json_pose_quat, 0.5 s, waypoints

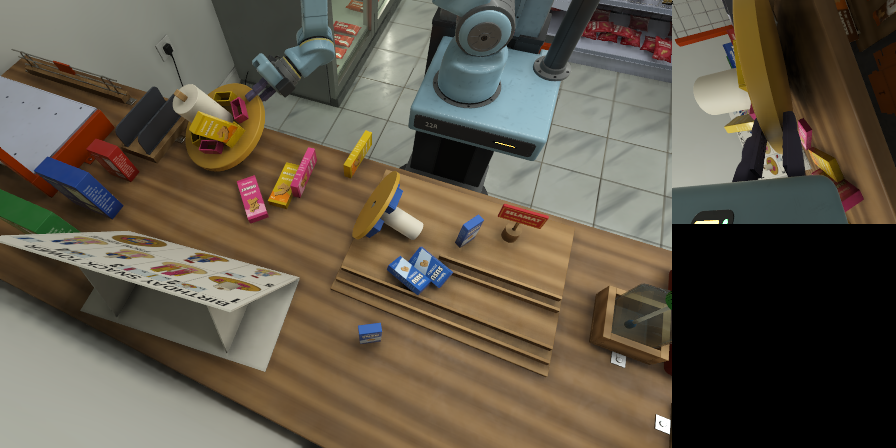R 325 -457 935, 75 -54 -38, -31 22 -92, 18. Base. Camera 888 53 1604, -42 -25 -87, -40 91 -7
{"arm": {"position": [0.325, -0.457, 0.935], "rotation": [0.252, -0.382, 0.738, -0.495], "gripper": 0.018}, "base": [0.000, 0.000, 0.000]}

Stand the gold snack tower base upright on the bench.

{"arm": {"position": [0.315, -0.450, 0.894], "rotation": [0.299, -0.350, 0.679, -0.572], "gripper": 0.000}}
